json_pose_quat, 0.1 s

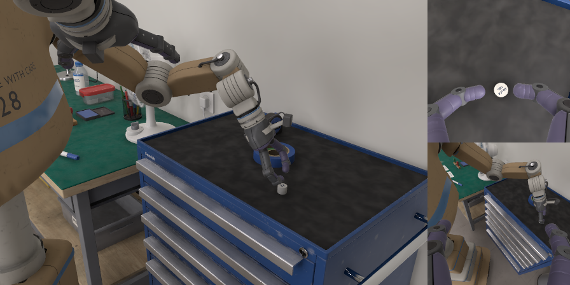R 289 -68 383, -5 85 -53, 100 9 4, 126, tips 0 -74 146, 0 74 147. L 559 228 39, 51 -16 -85, -31 -95 -1, 34, tips 0 26 130, 0 -25 131. Camera 463 -619 513, -7 91 -42, 100 8 -1
{"right": {"position": [0.289, -0.068, 0.383], "rotation": [0.344, -0.584, -0.652, -0.341], "gripper": 0.126, "thumb": [0.000, -0.074, 0.146], "index": [0.000, 0.074, 0.147]}, "left": {"position": [0.559, 0.228, 0.039], "rotation": [0.040, 0.949, -0.153, 0.273], "gripper": 0.034, "thumb": [0.000, 0.026, 0.130], "index": [0.000, -0.025, 0.131]}}

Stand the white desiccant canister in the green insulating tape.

{"right": {"position": [0.289, -0.068, 0.382], "rotation": [0.343, -0.584, -0.652, -0.341]}, "left": {"position": [0.560, 0.228, 0.026], "rotation": [0.040, 0.949, -0.152, 0.274]}}
